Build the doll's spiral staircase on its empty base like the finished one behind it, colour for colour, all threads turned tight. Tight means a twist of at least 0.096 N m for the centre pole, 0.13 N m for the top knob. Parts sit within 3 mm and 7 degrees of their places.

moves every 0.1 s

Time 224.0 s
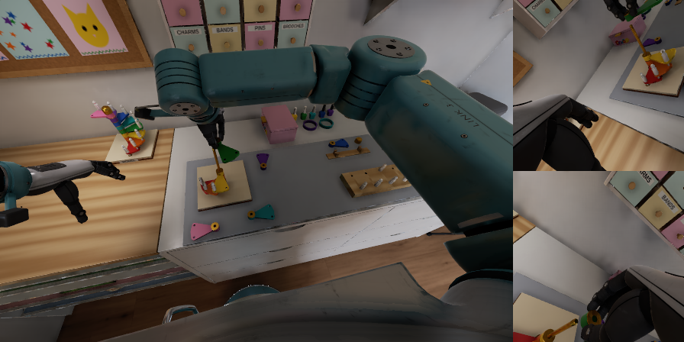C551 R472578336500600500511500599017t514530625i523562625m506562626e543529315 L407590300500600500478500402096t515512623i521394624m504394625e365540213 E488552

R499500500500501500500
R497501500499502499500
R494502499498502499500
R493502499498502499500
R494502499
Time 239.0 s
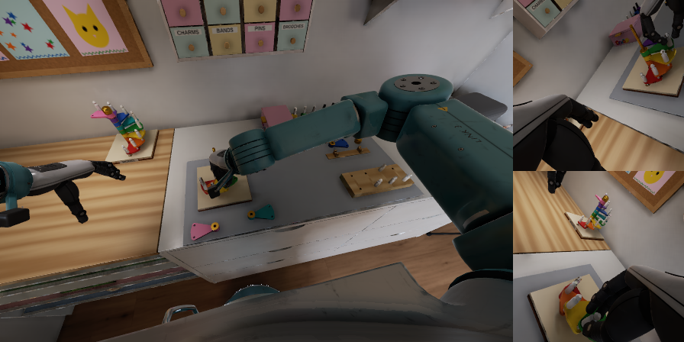C551 R476601319495600500440497580014t515533625i524560625m507564626e565542316 L407590300500600500478500402096t515512623i521394624m504394625e365540213 E488552

R509477493500495500500m500506500
R516477488500489499500
R524488481500480499500e532485494
R530502477500472498500
R529518478500467498500t501499500
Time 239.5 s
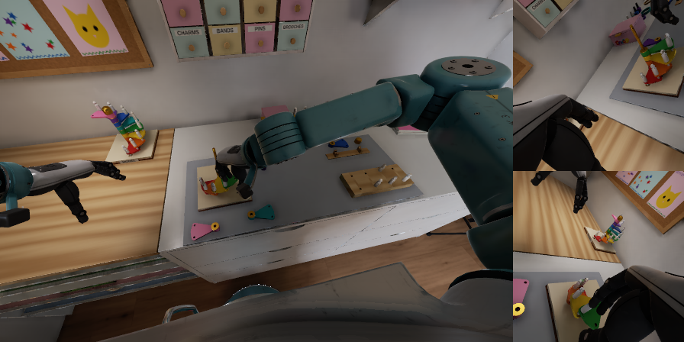C551 R484593313496600499424497564030t514524625i524569625m507570626e578535314 L407590300500600500478500402096t515512623i521394624m504394625e365540213 E488552

R524530481501466498500
R517537486501470498500
R511537491501476498500
R507533495500484499500
R504529497500490500500e499510500
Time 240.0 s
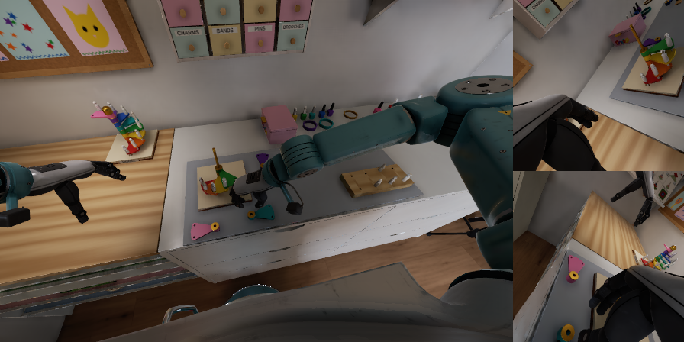C551 R495611305500600500401500515031t515524625i524569625m507570626e587541311 L407590300500600500478500402096t515512623i521394624m504394625e365540213 E488552

R502524498e497509501
R501518499e497510500
R500510500
R500505500
hold
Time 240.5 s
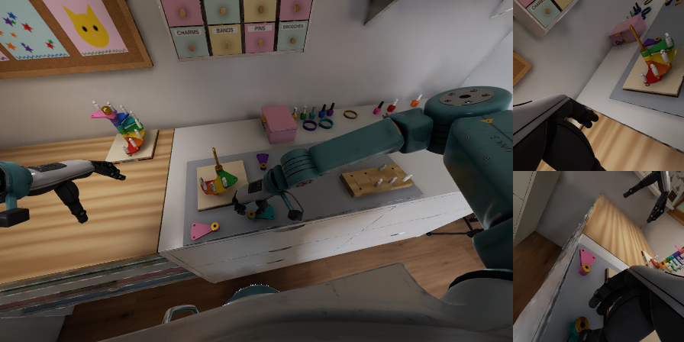C551 R495619305500600500401500512031t515524625i524569625m507570626e587545311 L407590300500600500478500402096t515512623i521394624m504394625e365540213 E488552

hold
hold
R501504500500499499500
R501508500
R500512500500500500500
R500514500
